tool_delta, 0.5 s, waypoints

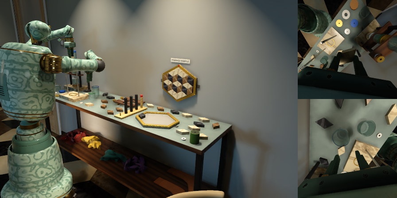R -496 398 1841, -10 99 0, -12 -1 -99, 48. L -667 209 1952, 0 100 0, 16 0 99, 37. Base. Camera 1305, 0 29 96, 100 0 0

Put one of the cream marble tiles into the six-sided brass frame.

R461459577504493517500 L500500500500500500492 B500500500
